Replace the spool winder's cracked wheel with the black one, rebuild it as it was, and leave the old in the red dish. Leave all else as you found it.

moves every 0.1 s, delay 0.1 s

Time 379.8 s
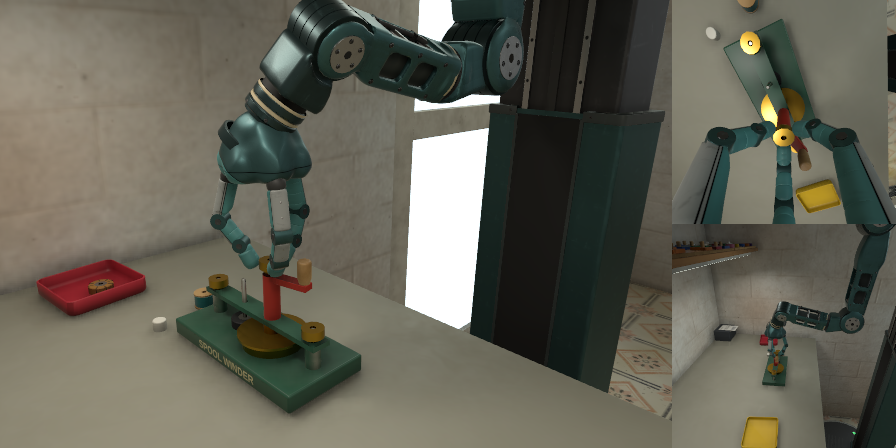C518 R481552382500600501600500506022t500480652i517510652m484509652e549499426

R500501500499520500500t500507497
R500501500500545500500t500505498i493496497m508495496
R500501500500559500500t500504499i495497498m506496497
R500501500500563500500t500504498i494497497m507496496
R500501500500564500500t500505498i493496497m509495496
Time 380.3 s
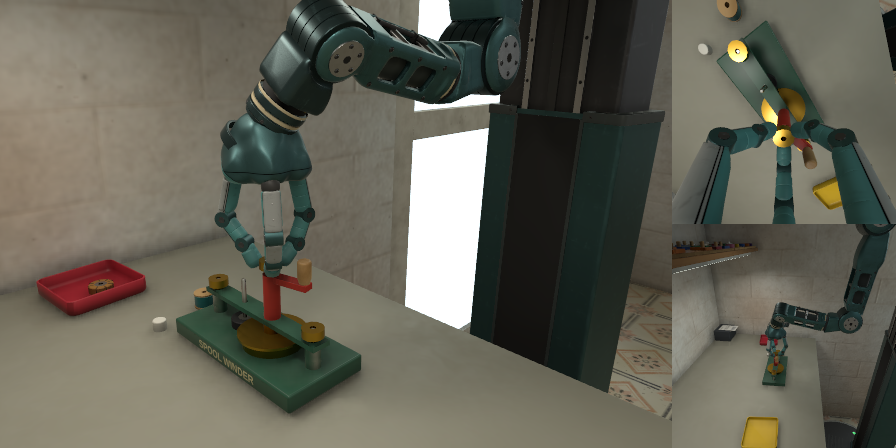C518 R481552382500600499581500441021t500481651i516509651m484509652e542498419

R499500499501561499500i494497497m508495496
R499499500501541499500t500502499i498499499m503498499
R499499500501515499500t500499500i501500500m499500500
R500499500500481500500t500498500m499501500
R500499500499454500500t500498500i501501500m498501500
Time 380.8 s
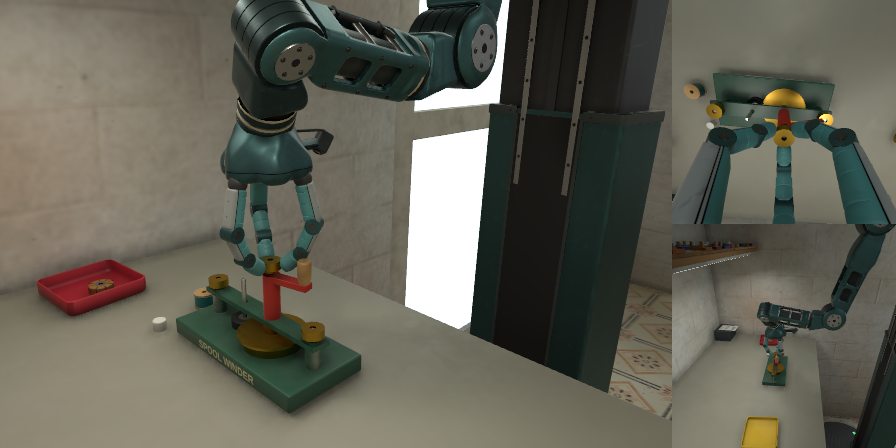C518 R481552382500600500544500410024t500480651i517510652m483510652e536496412

R501499500499440500500t500498500i501501500m498501500
R501500501500436500500t500500501i502501501m501500501
R500500500500436500500t500503501m503498501
R500500500499439501500t500503501
R499501500499459501500t500499500m501499499
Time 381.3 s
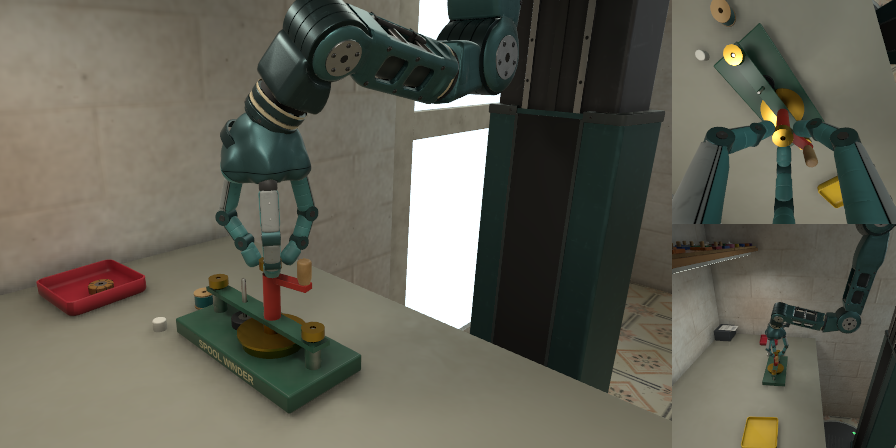C518 R481552382501600501600499497025t500480653i519511652m483510653e548499424

R500502501499485501500t500502498i495497498m505497497
R500501500499518500500t500505497i491495496m509495495
R500501500500544500500t500508497i489494495m512493494
R499500500500559500500t500505499i495497498m507496497
R499500500500562500500t500505498i495497498m508495496
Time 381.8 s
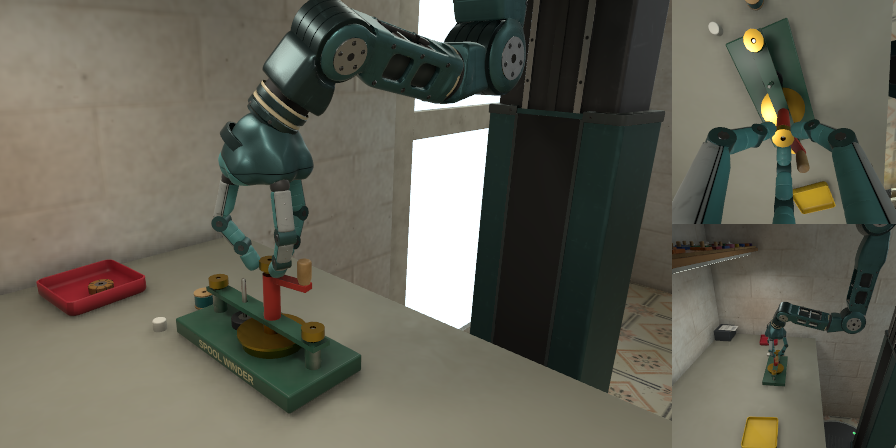C518 R481553382500600500593500462021t500481652i516509651m484509652e545498421

R499500500500563500500t500506497i494496497m509495495
R499500500501562500500t500505498m508495496
R500499501501544499500t500502500i497498499m503498499
R500498501t500499500i501500500m499500500
R500498501500485499500t500499500m499501500
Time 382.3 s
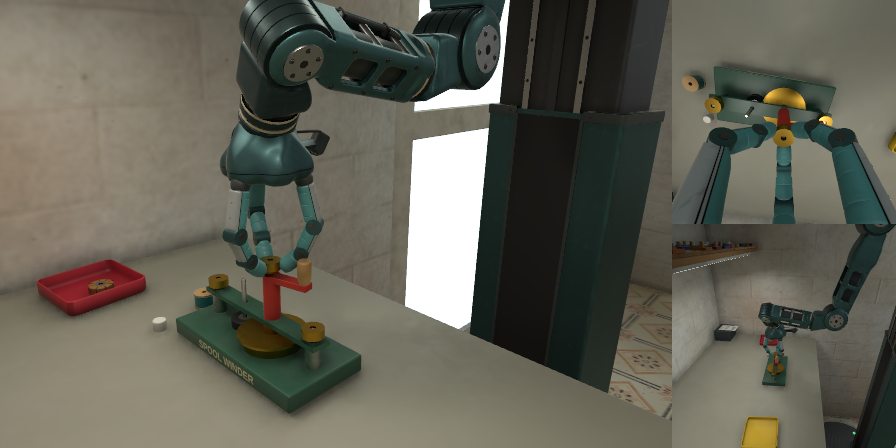C518 R481552382499600500535500406022t500481652i516509651m484510652e535496411

R500499501500456499500t500498500i502501500m498501500
R501500501500440500500t500497500m498501500
R501500500500437500500t500500501i501501500m501499500
R501500500499436500500t500504501i501501501m504498500
R500500500499438500500m500500501
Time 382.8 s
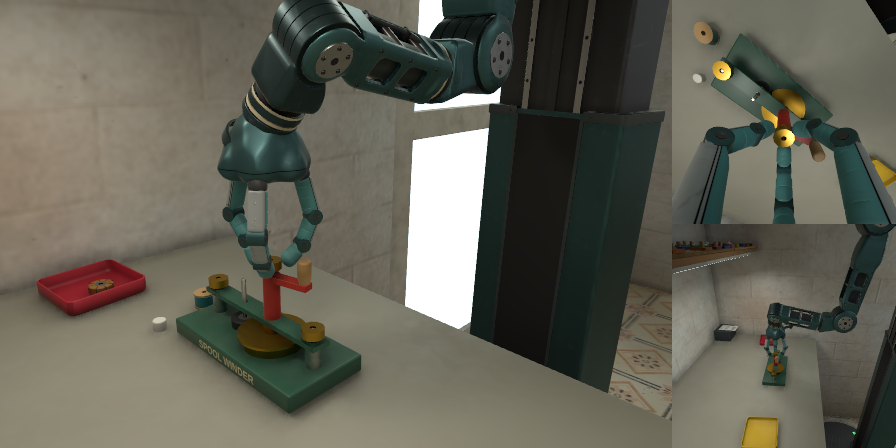C518 R481552382501600501593499462026t500478652i518511652m482510652e545499422

R499500500499457501500t500503500m499501500
R499501499t500503498i496498499m505497498
R501502499499514500500t500506496i492495496m511494494
R501502500499541500500t500505497m510494495
R501501500500558500500t500503498i497499498m506497497
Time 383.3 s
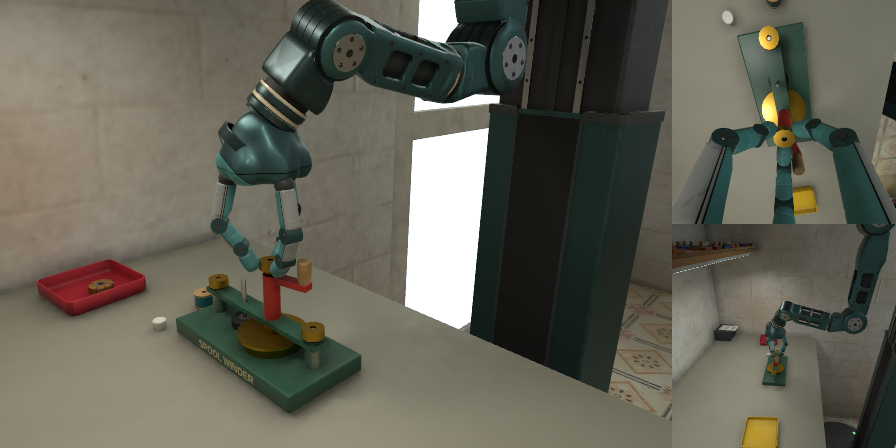C518 R481552382500600500600500495021t500481652i516509651m484509652e547499424

R500500500500563500500t500505498m506497498
R500500500500563500500i496498499m507496497
R500500500501562500500t500507498i495497498m508495497
R500500500501546499500t500507497i493496497m509495495
R500500500501522499500t500508497i492496497m511494495
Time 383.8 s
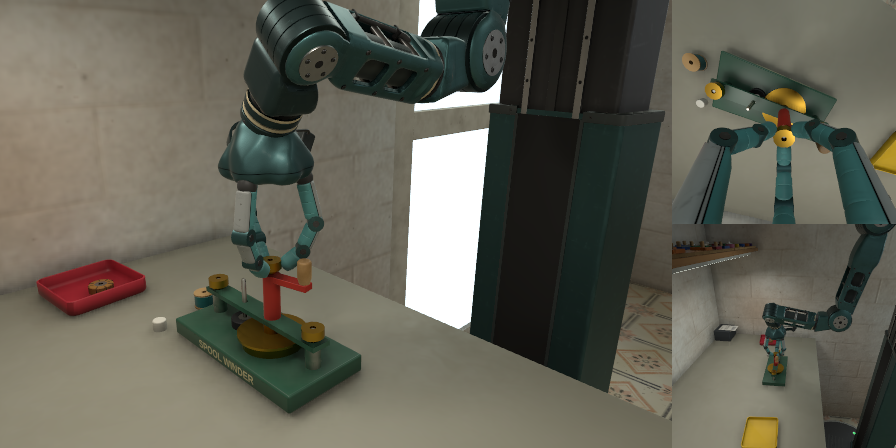C518 R481553382500600500538500408021t500481652i516509651m484509652e535496412

Ri492496496
hold
Rt500507497i493496497m509495496
R500499500t500503499i497498499m504498498
R500498500t500499500i501500500m500500499
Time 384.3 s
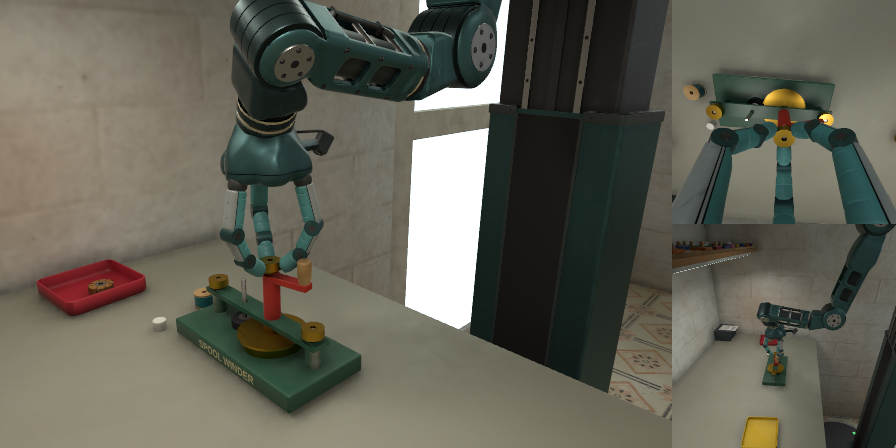C518 R481552382500600500534500406021t500481652i516509651m484509652e534496411

R500498500499483500500t500499500m499500500
R500499500499458500500t500498500i502501500m499501500
R501500500500442500500t500498500i502501500m498501500
R501500501500437501500t500501500i502501501m499501500
R500499500499437501500t500505500
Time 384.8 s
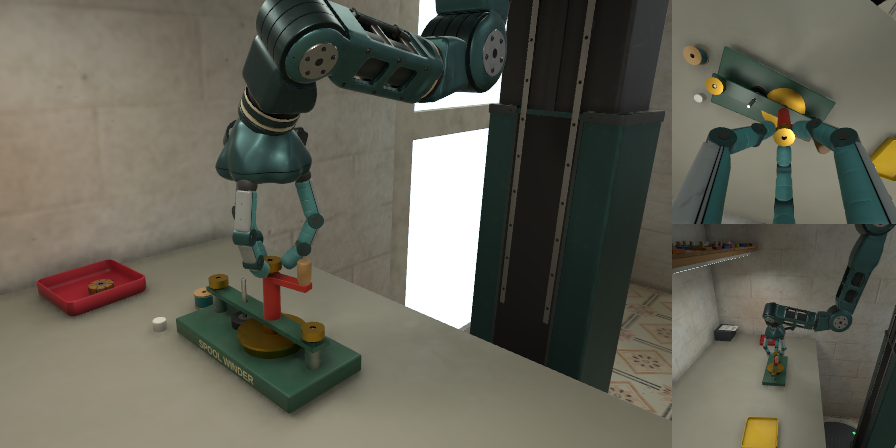C518 R481552382501600500587499451026t500479652i519511652m482511652e543498419

R500499500499438501500i501501501
R499500500500454501500t500502499i498499499m502499499
R500502500t500504497i494496497m506497497
R501502499499511500500t500507496i490494495m510494496
R501502500499539500500t500505497i493496497m507496497
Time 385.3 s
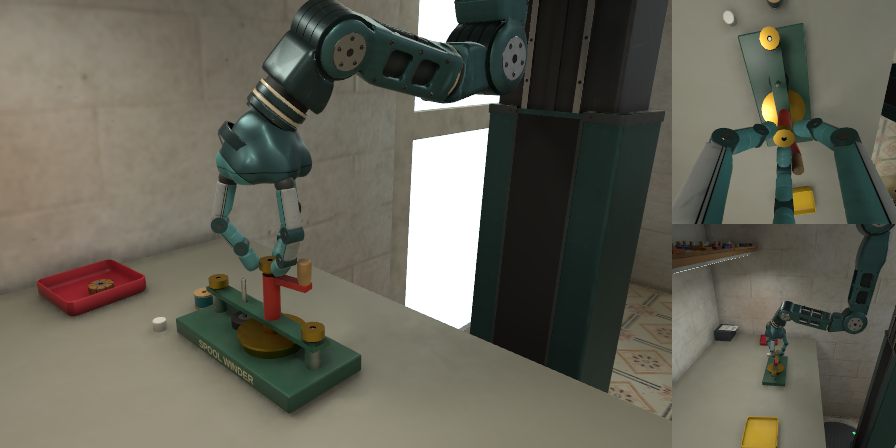C518 R481552382500600501600500510022t500482652i517510651m483510651e549499425

R500501500500556500500t500504498i496498498m505497498
R500500500501562500500t500505498
R500500500500563500500t500506498i495497498m506496497
R500500500500564500500i494496498m507495497
R499499500501548499500t500503499i497498499m503498499
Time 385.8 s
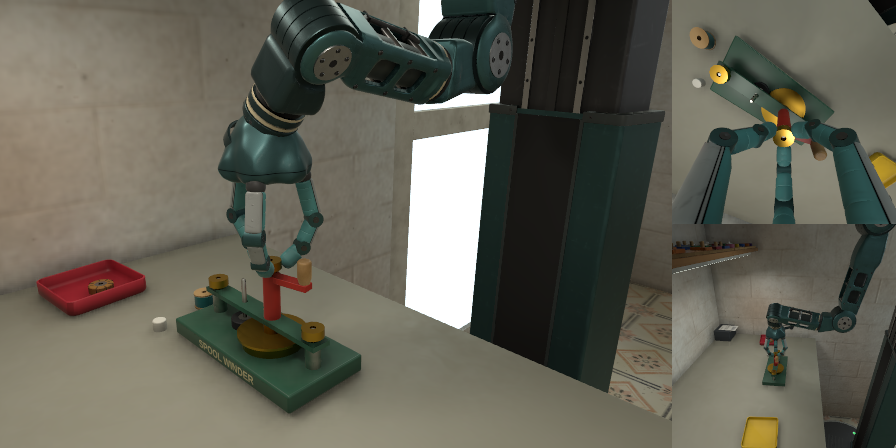C518 R481553382499600499553500415021t500482652i516509651m484509651e538497414

R499499500501524499500t500499500i500500499m499500500
R500499500500491500500i501500500
R500499500499461500500t500498500i501501500m498501500
R501499500500443500500t500498500i501501500
R500499501500437500500t500499500i502501501m498501501
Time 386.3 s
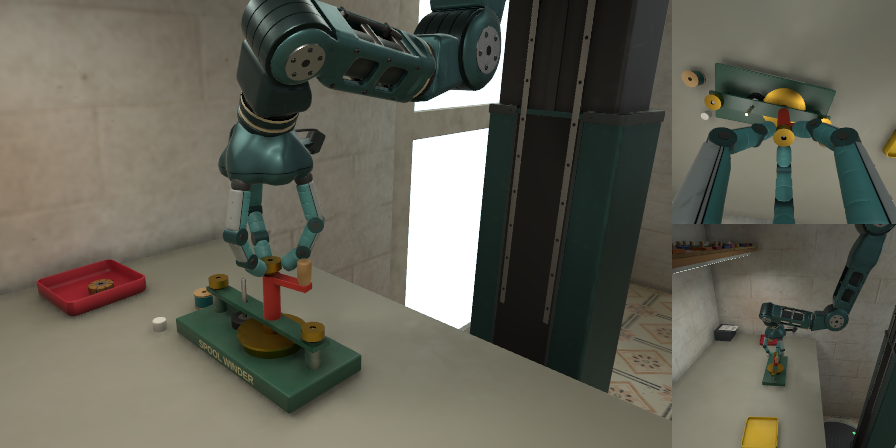C518 R481552382501600500572499431025t500479652i518510651m482510651e540498416

R500500500500436500500i498499501m502499501
R500500500499437500500i498499501
R500500500499453501500i497498500m503498500
R499501501499476502500i496498500m504498500
R500502501500508501500i496498500m501500500
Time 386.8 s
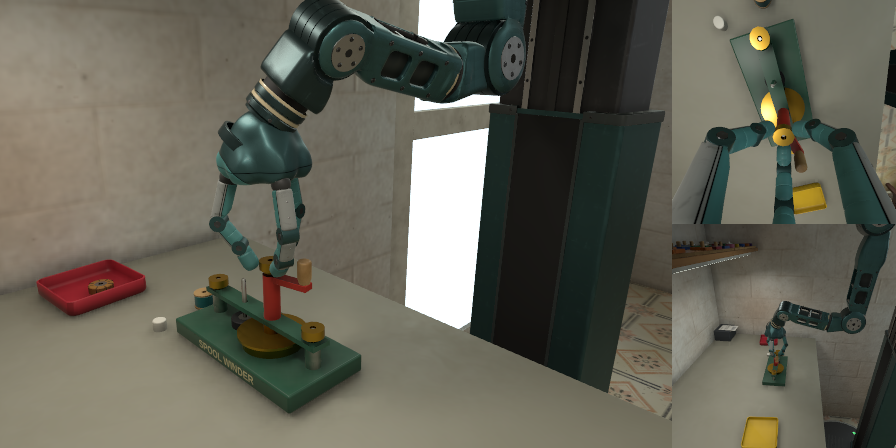C518 R481552382500600500599500511024t500479652i517510652m483510653e549499426

R500502500500537500500t500502499i497498498m504498498
R500501499500555500500t500506498i494496496m509495496
R499500499500562500500t500509497i491495495m512493494
R499500499500564500500i491495495
R499499499500564500500t500506497i491495495
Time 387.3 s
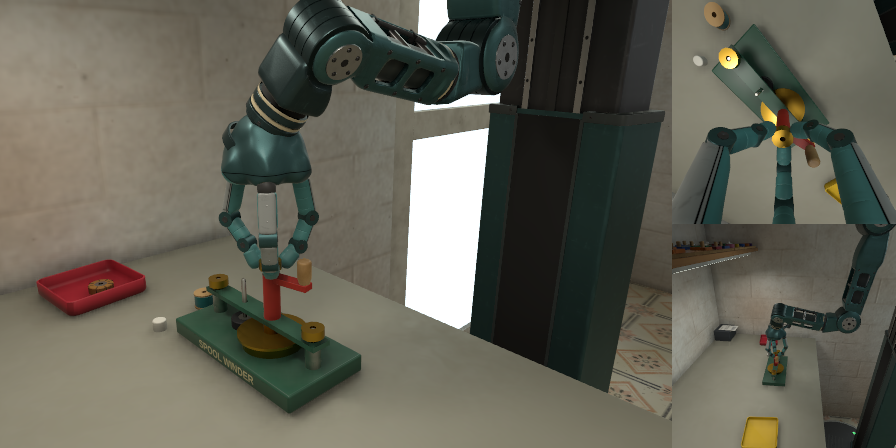C518 R481553382500600499572499431020t500481652i515509652m484509652e541498417

R499498500501550500500t500503499i495497498m506497498
R499498500501527499500t500499500i500500501m499500500
R499498500500495499500i501501500
R499498500500464499500t500498500i501501500m499501500
R500499500500445500500t500498500i501501499m498501500
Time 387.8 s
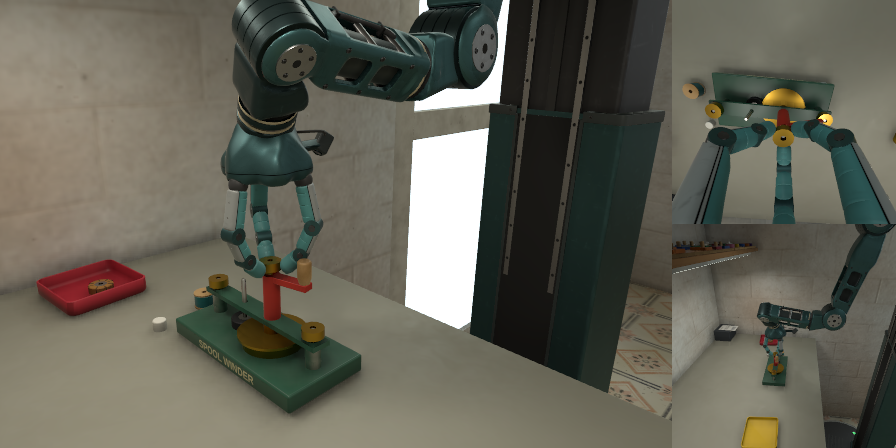C518 R481552382501600500554499416024t500479652i517510653m483510653e537497414

R501500501500438500500t500497500i501501499m497502500
R501500501500437500500t500504501i499500500m505497500
R500500501499436500500t500504501i501500501m505497500
R499500500499450501500i501501501
R500501501499474501500t500502499i498499499m503498498
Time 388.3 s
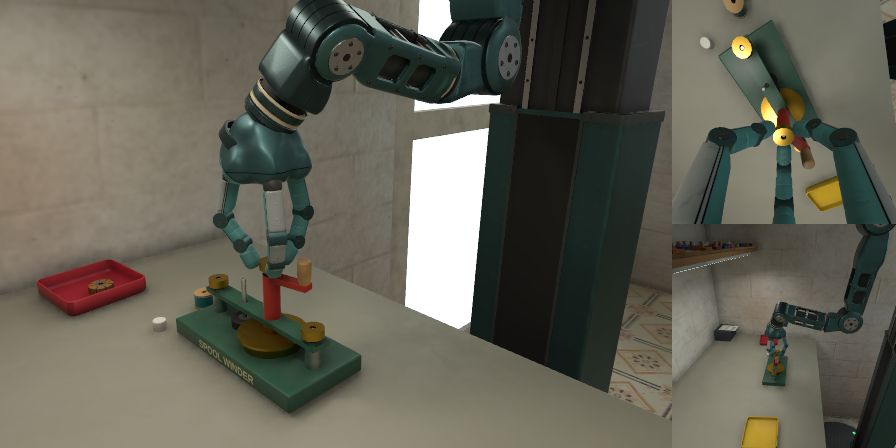C518 R481552382501600500600499499024t500480653i518511653m483510654e548499425

R501502501500505500500t500504498i493496497m507496496
R501502501500534500500t500507496i489494495m511493494
R500502501500554500500t500505497i494496497m509495495
R500501501500562500500t500505497
R500500500501563500500t500506497i494496497m510494495
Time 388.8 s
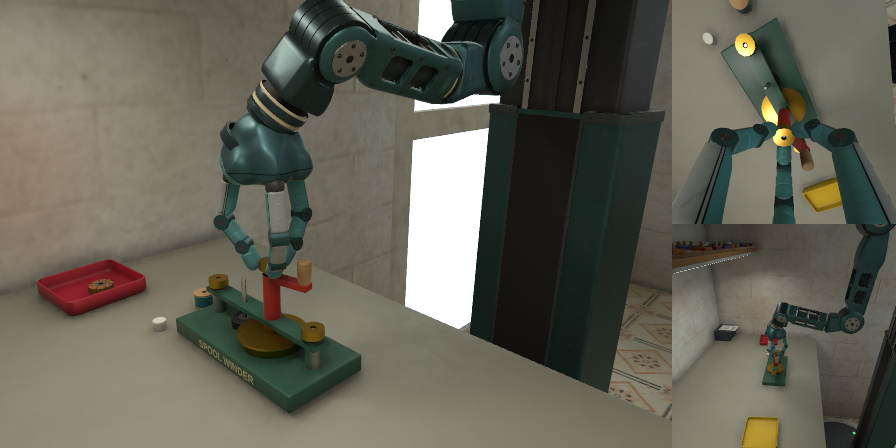C518 R481553382500600499587500450021t500481652i516509651m484509652e543498420

R500500500501563499500t500507497i493496497m511493495
R500500501500552499500i492495496m511493494
R500500501500529500500t500508497
Rt500506498i494496497m509494496
Rt500507497i492495496m510493495
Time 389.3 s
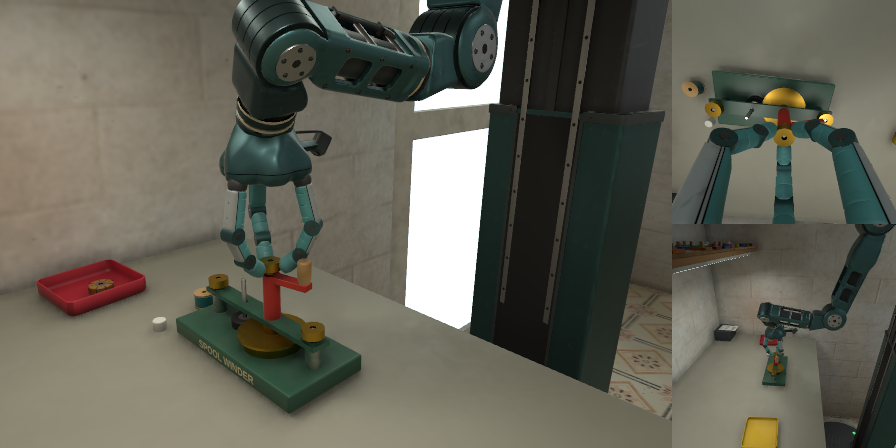C518 R481553382500600500534500406020t500482652i516509651m485509652e535496411

Rt500505498i495497498m507495497
Rt500503499i497498499m504497498
R501499501t500501500i499500500m501500500
R501498501500489500500t500499500i501500500m499500500
R500499500500466500500t500498500i501501500m499500500
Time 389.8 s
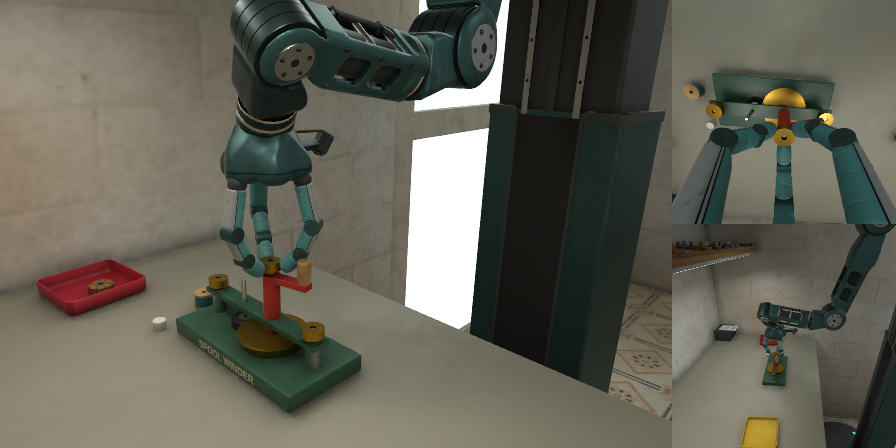C518 R481552382500600500544500410024t500481652i518510652m483510653e535496412

R500500500500446500500t500498499i502501499m499501499
R501499500500438500500t500497499i502501499m498501499
R501499501500437500500t500499500i501500500m502499499
R500500500499436500500t500503499i496498499m506497498
R499500500499448501500t500507498i491495497m510494496
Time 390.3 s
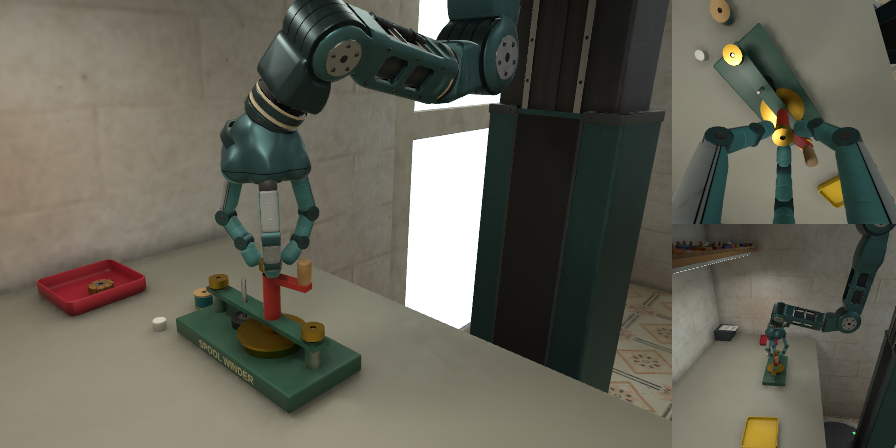C518 R481552382501600501599499486025t500479652i519511651m483510652e547499423

R499501500499471502500t500509497i489494496m512493495
R500502500500501501500
R500501500500532500500
R500501500500552499500
R500501500500561500500
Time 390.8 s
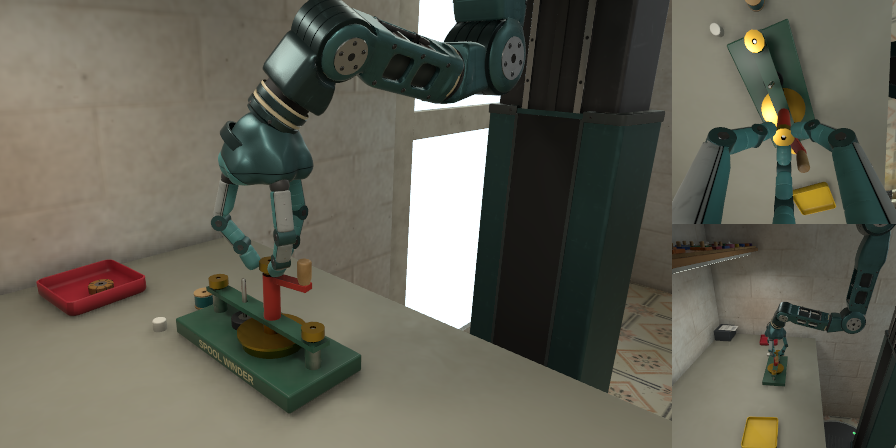C518 R481552382500600500593500463020t500481651i516509651m484509652e546499422

R500501500500563500500
R500501500500564500500
R500501500500554499500t500504499i495497498m507496497
R500500500501532499500t500501500i499500500m501499500
R500499500501502499500t500499500i501500500m499500500
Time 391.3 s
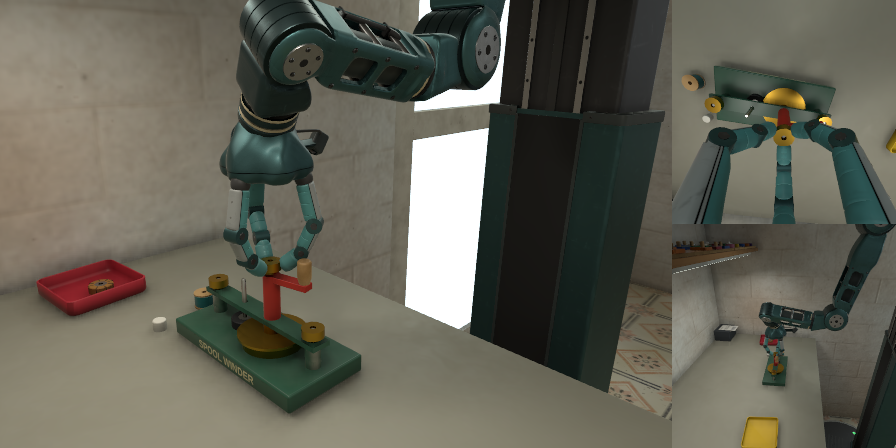C518 R481552382500600500534500406022t500480652i516510651m484509652e535496411

R500500500500469500500t500498500i501501500m499501500
R500500500499447500500t500498500i502501500m498501500
R501500501500438500500
R501499501500436500500t500503501i502501501m501500500
R500499500499436500500
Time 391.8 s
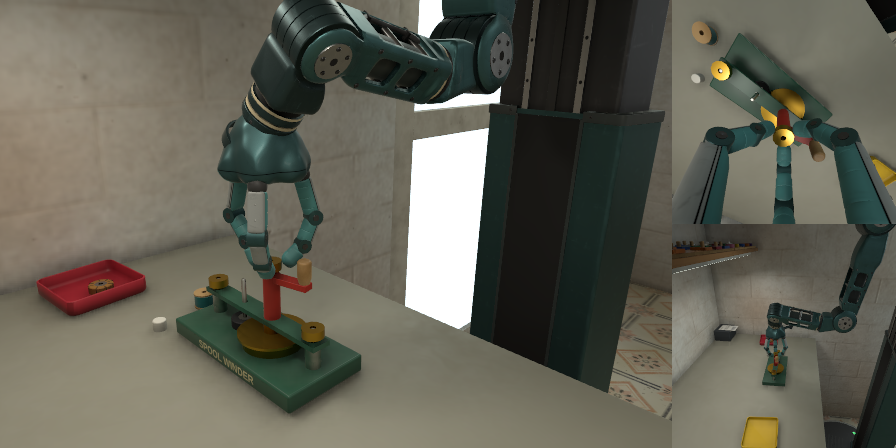C518 R482552382501600501596499473026t500479653i519511652m482511653e544498421

R498500499499445501500t500499501
R499501499499468502500t500502498i496498498m505497497
R500501500499498501500t500505497i492495497m509495496
R500501500499529500500t500508496i489494495m511493494
R500501500500551500500t500504498i495497498m507496497
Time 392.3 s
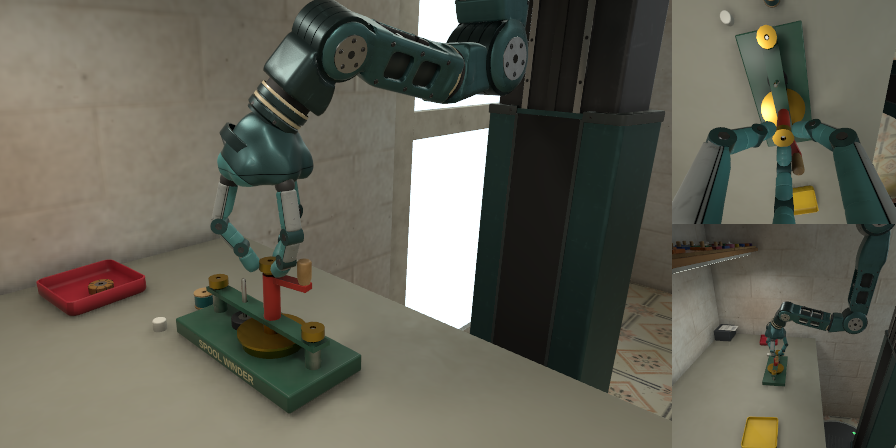C518 R481553382501600500599499485021t500481651i516509651m484509652e548499425

R499500500500561500500
R499500500500563500500t500505498m508495496
R499500500501563500500t500506498i494497498m509495496
R499499500501556500500t500504498i496498498m506496497
R499498501501534500500t500501500i499499500m501499500
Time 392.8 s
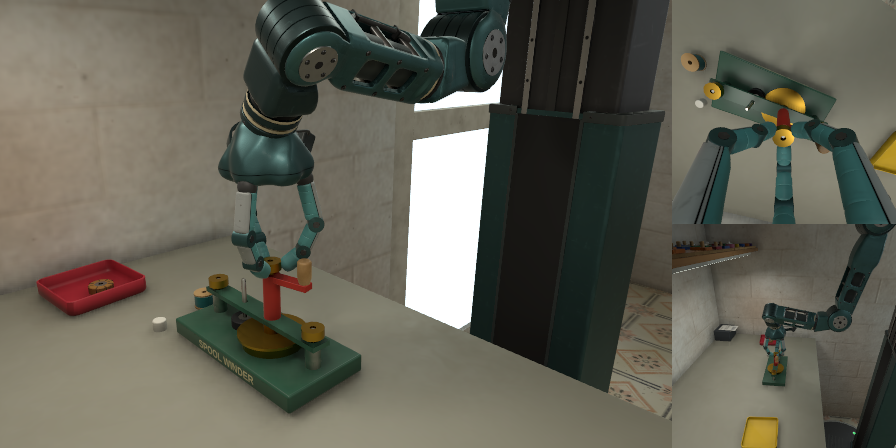C518 R481553382499600500538500408021t500481651i516509651m484509652e536496413

R500498501500505499500t500499500i501500500m499501500
R500499500500472499500t500498500i501501500m498501500
R500499500499449499500t500497500
R501499501499438500500t500498500
R500500501499436501500t500498501i498499501m503499501
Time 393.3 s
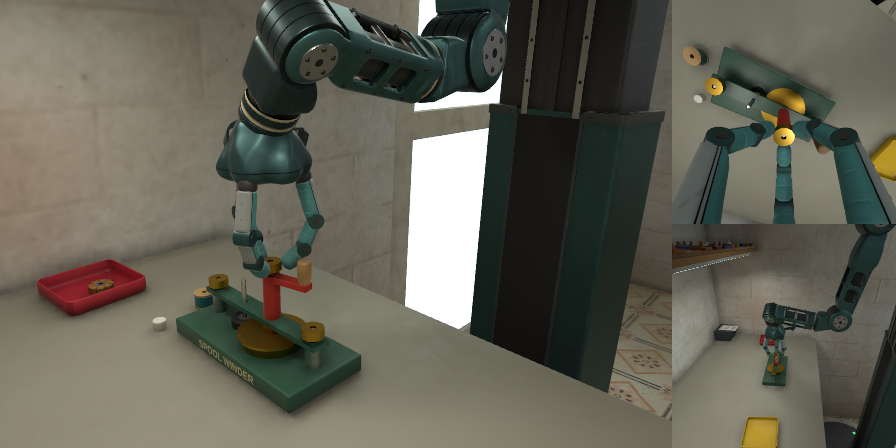C518 R481552382501600500581499441026t500478652i518510651m482510652e541498418

R500501500500436501500m499500501
R500500500500445501500i497499501
R500501500499467501500i496498500
R500502500499495501500t500503499i497498498m505497498
R500501499499526500500t500506498i494496496m510494496
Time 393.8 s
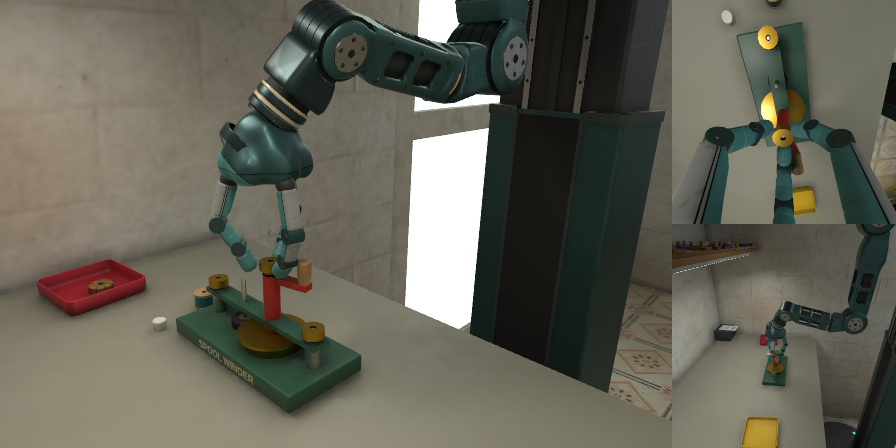C518 R481553382500600500600500508025t500477652i515509653m482511653e549499426

R500501499500548499500t500509496i490494494m514492493
R499500499500560500500m512493494
R499500499500563500500
R499499499500564500500t500506498
R499499500501559500500
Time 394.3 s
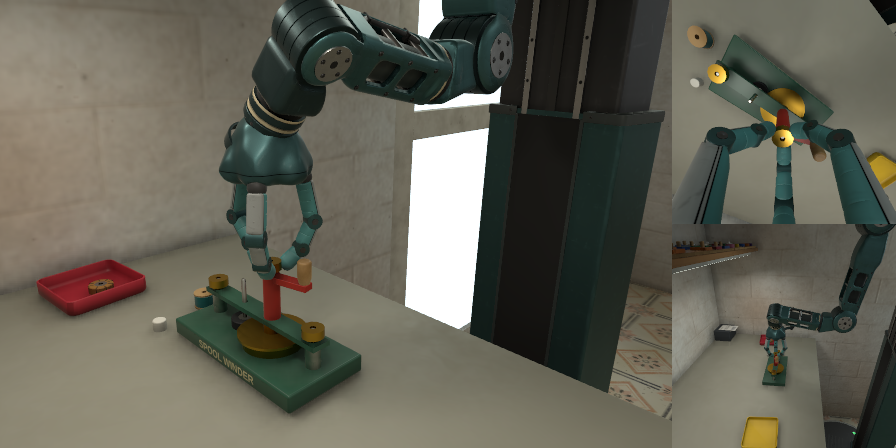C518 R482553382500600499554499416021t500480651i514508651m484509652e539497415

R498499500501537500500
hold
R499499501
hold
Rt500504498i494496497m508496496
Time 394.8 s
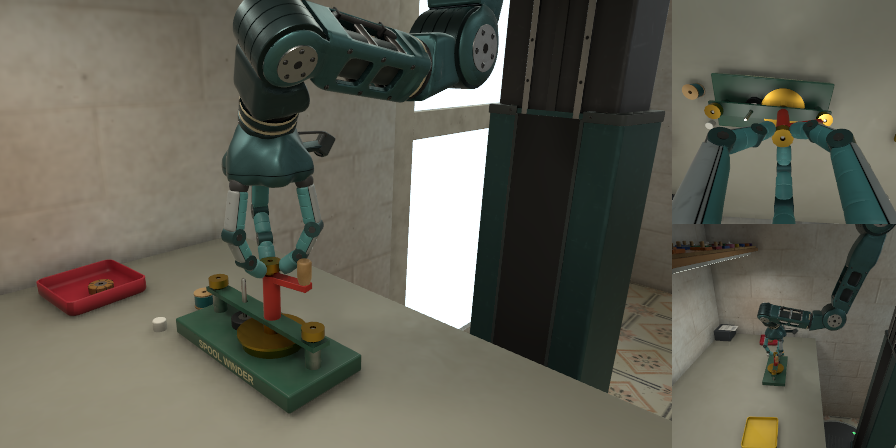C518 R481553382500600500534500406021t500480652i515508651m484509652e535496411

R499499501t500501499i498499499m502499499
R499498501500495500500t500499500i501500500m499500500
R499498501500473500500t500498500i501501500m499501500
R500499500500451499500i501501500m498501500
R501500501500439500500t500498500
R501500501500437500500t500502501m503498500
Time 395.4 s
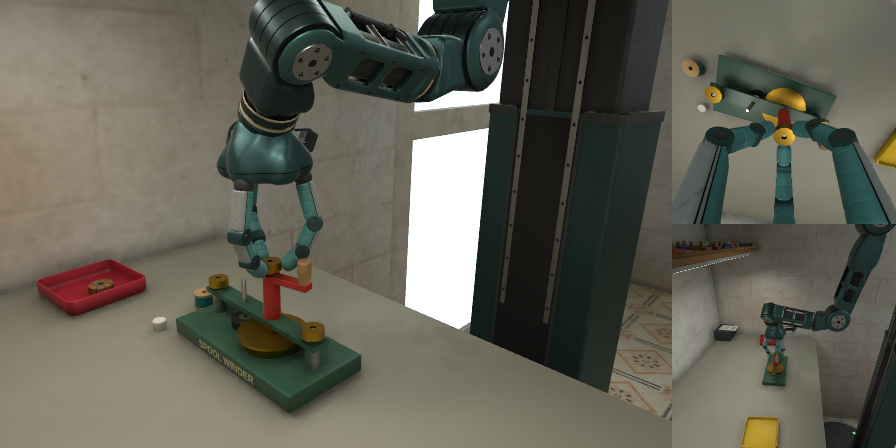C518 R481552382501600500572499431026t500478652i518510652m482510652e541498418

R500500501500437500500t500503501
R499500500499443501500i501500500m504498500
R499501500499464501500t500505500m500500499
R500501500499491501500t500503500m502499499
R501502500500523500500t500503498i495497498m506496497
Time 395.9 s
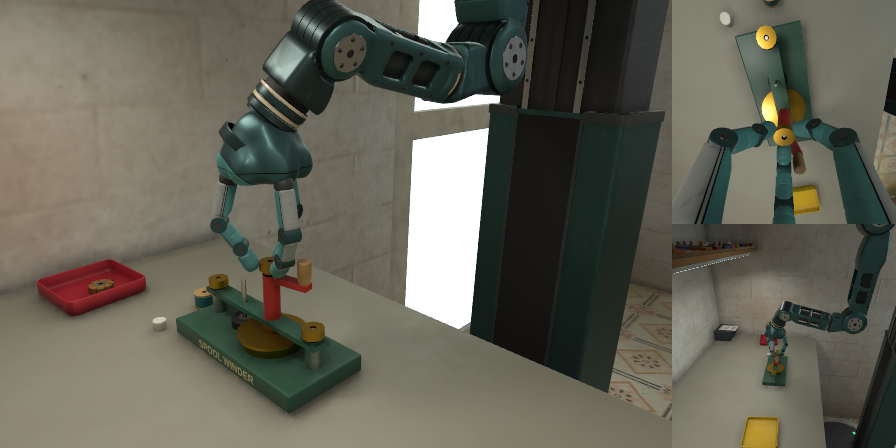C518 R481552382500600500599500511024t500481653i518511652m483510653e549499426

R501502500500547499500t500503498i493496498m509495497
R500501500500560500500t500505497i493496497
R500500500500563500500t500506497m508495496
R500500500501564500500t500507497i493496497m509495496
R499500501501559499500t500506498i495497498m507496497
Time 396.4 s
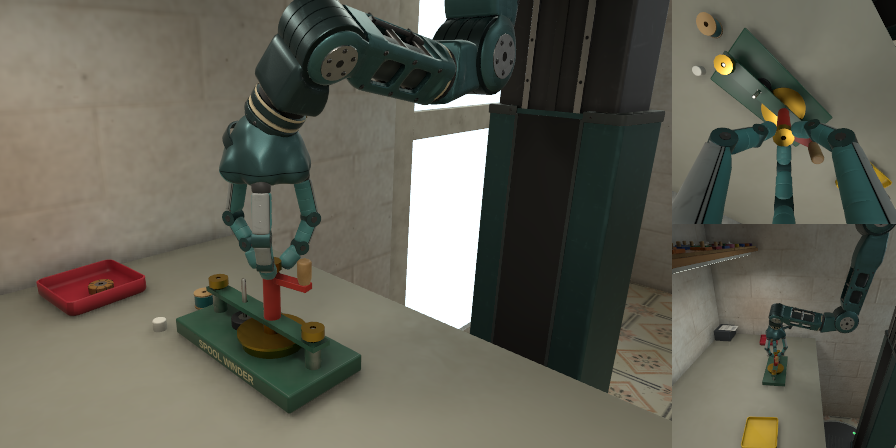C518 R481553382500600499572500431021t500481652i516509652m485509652e539497415

R500499501501539499500t500502499i498499499m502499499
R500498501500512500500t500499500i501500500m499500500
R500498501500478500500t500498500i501501500m499501500
R500499501500452500500t500498500i502501500m498501500
R501499501500439500500t500497500m498501500
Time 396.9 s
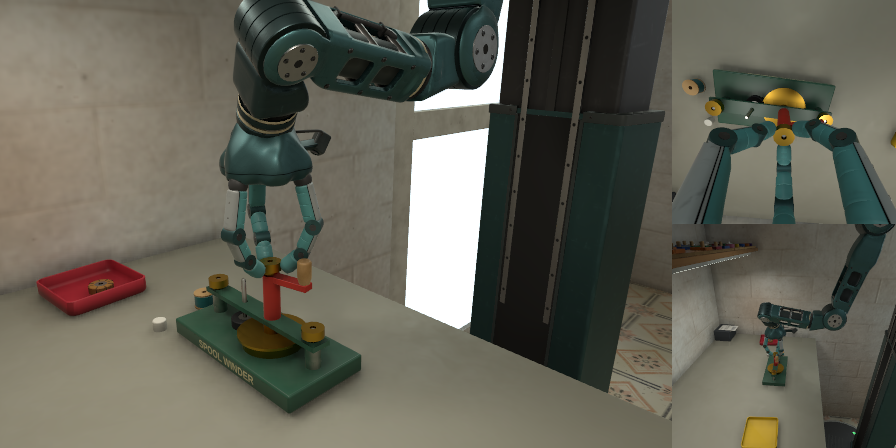C518 R481552382500600500554500416024t500480652i518511652m483510653e538497415

R501500500500437500500t500503500m503498500
R500500500499437500500t500505500m501499499
R499500500499440500500
R499500500499461501500t500501499i498499499m503498498
R500501499499488501500t500503498i494497498m509495497
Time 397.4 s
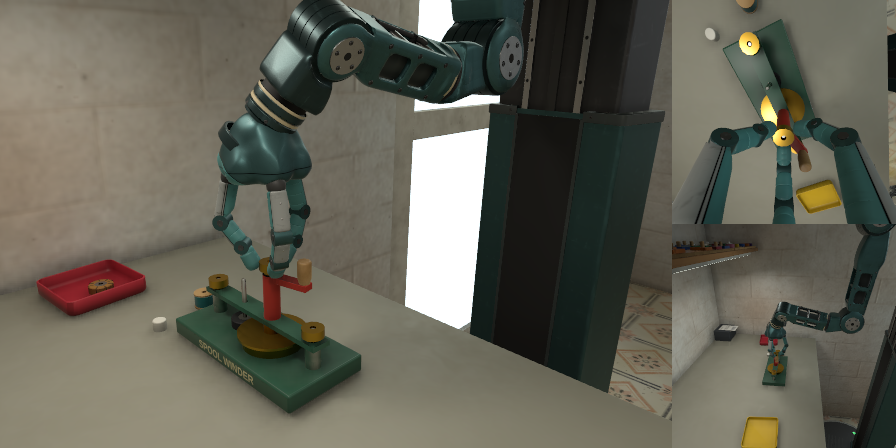C518 R481552382501600501600499506025t500481653i519511652m482510653e549499425

R502502499499520500500t500506497i490494496m513493495
R501501500500545500500t500505498i494497498m509495496
R500501500500559500500
R500501500500563500500t500506497i495497497m509495496
R500501500500563500500t500507497i493496497m510494495
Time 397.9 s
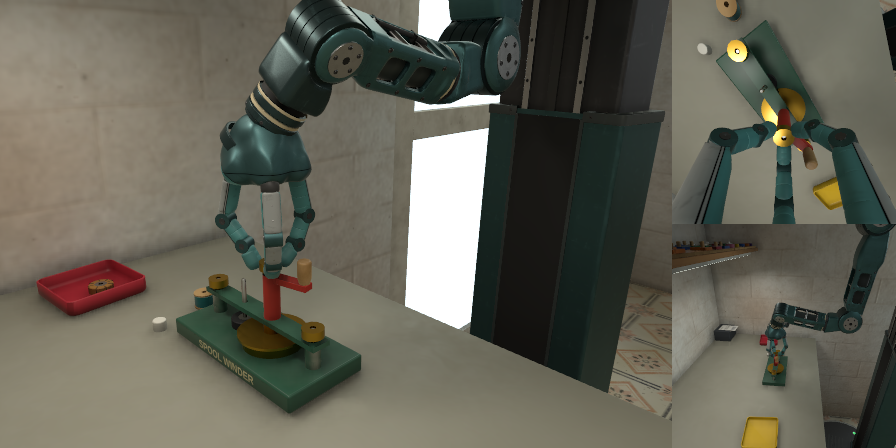C518 R481553382500600499587500450021t500481652i516509651m484509652e542498418

R500500500501560500500t500506497i494497497m508495496
R500499500501541499500t500502499i498499499m503498498
R500498500501515499500t500499500i501500500m499500500
R500498500500481500500t500498500i501501500
R500499500500454500500t500498500i502501500m499501500
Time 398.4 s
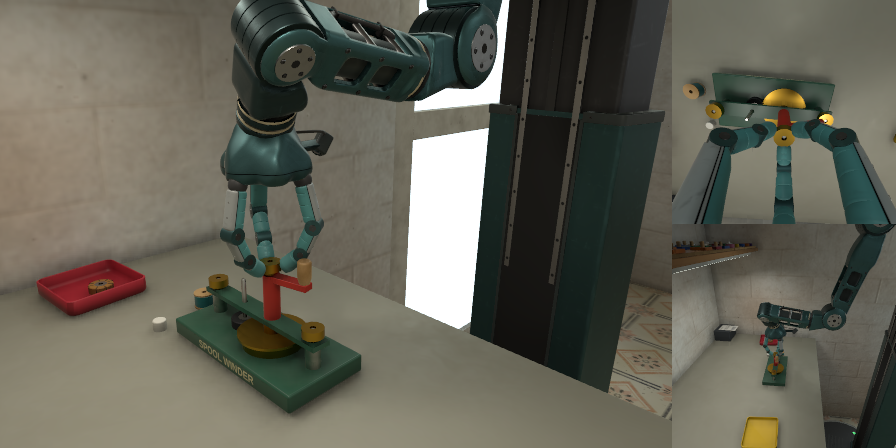C518 R481552382500600500537500407023t500480652i517510651m483510652e536496412

R501500500500440500500t500497500i502501500m498501500
R501500500500437500500t500501500i500500501m500500501
R500500500499437500500t500504500i498499501m501500500
R499500500499439501500m501500500
R499500500499459501500t500499500i496498500
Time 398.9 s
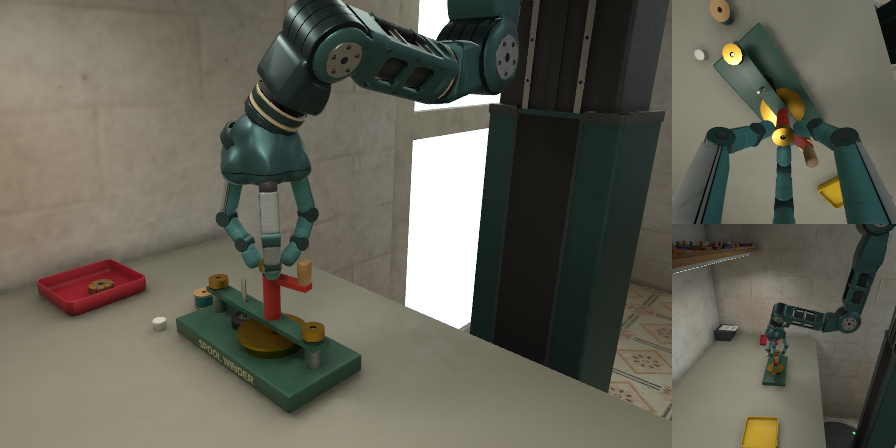C518 R481552382501600501599499486025t500480652i518510652m482510653e548499424

R500501500499485501500i496498500
R500501500499518500500t500503499i497498498m504498498
R500501500500543500500t500508498i493496496m508495496
R499500499500558500500t500510497i491495495m511494495
R499500499500562500500t500509496i491495495m512493494
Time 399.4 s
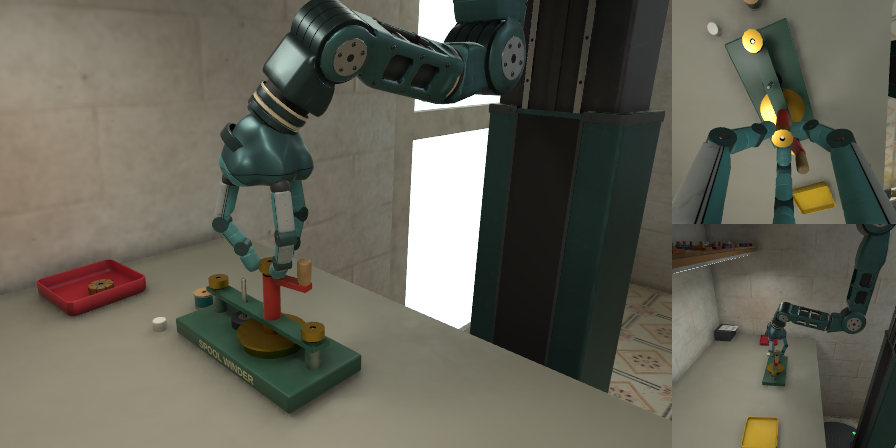C518 R481553382501600500596499473021t500481652i515509652m483510652e545498421

R499500499501564500500
R499499500501563500500m511494495
R499499500501544500500
R499499501501520500500
R499499501
